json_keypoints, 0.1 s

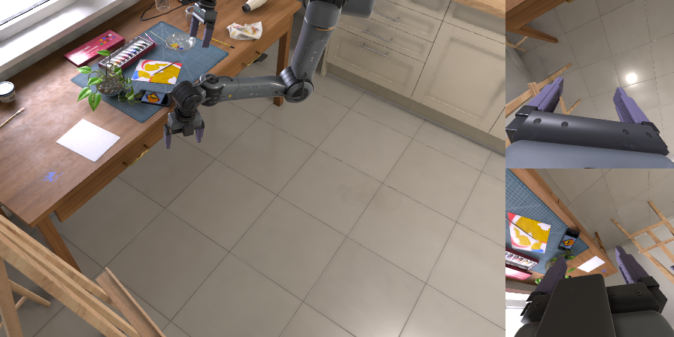R 515 -19 307, 16 35 -92, -71 69 13, 94. L 413 459 258, 16 -2 -99, -79 -60 -11, 94. Base. Camera -15 1369 1344, 13 -61 -78, -97 -25 3
{"right": {"points": [495.6, -60.2, 418.0, 555.4, -57.7, 299.4, 474.0, 20.5, 314.7]}, "left": {"points": [394.3, 462.0, 376.0, 368.1, 424.6, 251.3, 458.2, 493.4, 263.8]}, "base": [0.0, 0.0, 0.000]}

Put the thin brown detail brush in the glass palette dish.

{"right": {"points": [494.9, -59.8, 417.9, 554.9, -57.3, 299.4, 473.4, 21.0, 314.7]}, "left": {"points": [394.1, 462.3, 375.9, 367.6, 425.1, 251.2, 457.7, 493.8, 263.7]}, "base": [11.7, 8.2, 0.116]}
